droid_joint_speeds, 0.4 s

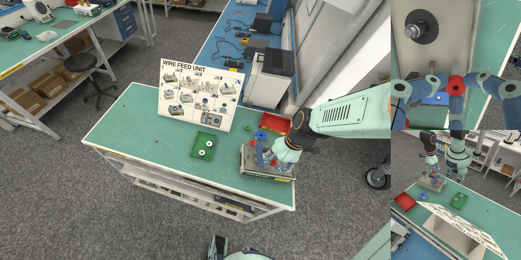R joints -2 15 124 0 34 -160, 380 16 943, 0 1 -100, -95 31 0, 22, tips 0 -19 147, 16 10 146, -16 9 147. Torso joints 284. Base. Camera 41 232 1525, 55 18 -82, 31 -95 0

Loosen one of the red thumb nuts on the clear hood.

[-0.01, -0.01, 0.00, -0.02, 0.00, 2.16, 0.77, 0.000, -0.011, 0.000, 0.009, 0.005, 0.001, -0.009, 0.006, 0.000, 0.000, 0.000, 0.000, 0.000]
